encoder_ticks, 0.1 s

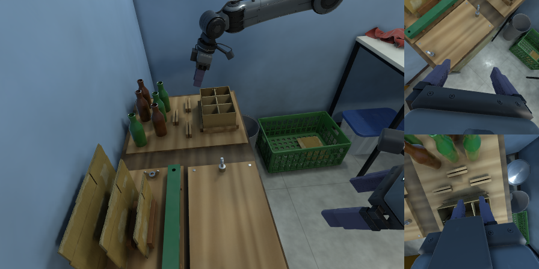R joints -12 3 32 95 -20 -67 24, 361 -481 150, 26 -17 -95, -55 -83 0, 35. L joints 44 47 -78 91 -43 -3 -148, 445 144 214, 10 -55 -83, -99 -10 -5, 94. Torso joints 727. Base. Camera 759 192 593, -37 -63 -68, -83 56 -7
1909,2082,2410,3132,1820,1285,2322,35,2554,2585,1164,3083,1559,2012,364,94,727,0,0,2048

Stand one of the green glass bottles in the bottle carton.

1984,2118,2420,3081,1841,1246,2339,39,2554,2585,1164,3083,1559,2012,364,94,727,0,0,2048
